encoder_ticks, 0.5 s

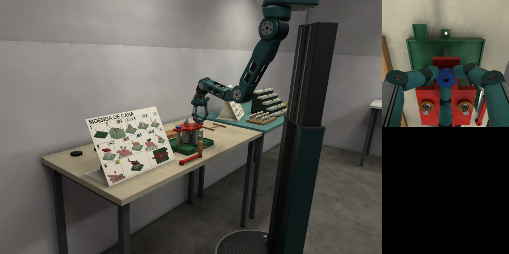R joints 49 18 84 -15 -65 -157, 366 -371 149, 0 0 -100, -34 94 0, 22, tips 0 -19 151, 18 10 151, -16 9 150. Torso joints 838. Base. Camera 508 1330 576, -5 -96 -27, -100 4 4
2607,2253,3004,1877,1313,259,22,0,-19,151,18,10,151,-16,9,150,838,0,0,2048

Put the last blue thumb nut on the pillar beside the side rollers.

2603,2253,2997,1866,1317,277,7,1,10,133,-15,-13,125,15,-9,127,838,0,0,2048
